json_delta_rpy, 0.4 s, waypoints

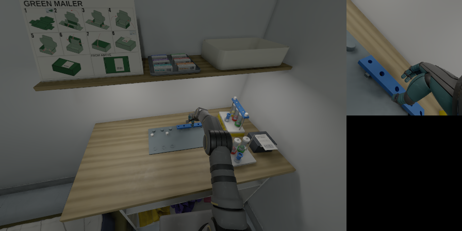R 715 -53 49, 7 0 -100, 100 6 7, 43, tips 12 12 105, 18 67 105, 3 67 105. Base. Camera 25 150 711, 76 -8 -64, -10 -99 0

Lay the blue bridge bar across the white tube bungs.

{"arm": {"position": {"x": -0.9, "y": -0.3, "z": -6.7}, "rotation": {"roll": 0.0, "pitch": 0.0, "yaw": -0.1}, "thumb": {"thumb_x": 0.1, "thumb_y": -0.3, "thumb_z": 0.0}, "index": {"index_x": -0.1, "index_y": -0.6, "index_z": 0.0}, "middle": {"middle_x": 0.0, "middle_y": 0.1, "middle_z": 0.0}}, "base": {"forward": 0.1, "left": -0.2, "turn_left": 0.0}}
